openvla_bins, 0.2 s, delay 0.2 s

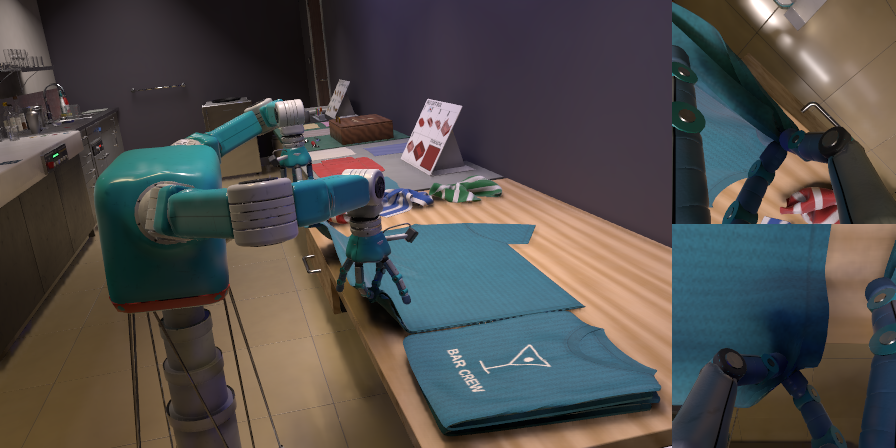R 70 135 1179, 10 95 29, -57 30 -77, 0, tips 0 -6 120, 76 0 122, 0 6 118, -75 0 122. L -100 -87 1644, 10 95 30, -98 15 -15, 0, tips 0 6 121, 83 0 119, 0 -6 121, -75 0 122. Base. Camera 1357, -11 -95 -29

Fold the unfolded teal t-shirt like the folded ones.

125 128 131 128 128 128 0 128 128 128 128 128 128 128 128 128 128 128 128 116 129 130 128 128 128 0 128 128 128 128 128 128 128 128 128 128 128 128 128 128 128
